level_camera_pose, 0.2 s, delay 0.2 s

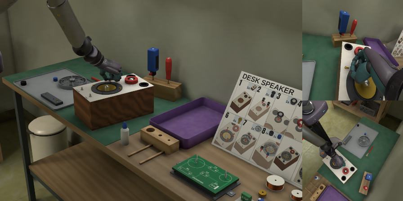R -163 686 1640, -2 95 30, 98 -4 19, 0, tips 18 40 106, 20 51 108, 6 43 71, -10 40 63, -22 39 57. Base. Camera 821, 0 43 90, 100 -1 0
R459671660498595530598496519000t500500500i500500500m500500500r500500500l500500500 B500500500

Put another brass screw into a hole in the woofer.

R459669660501598520597494525004t500492501i498510500m500500501r500500501l501500501
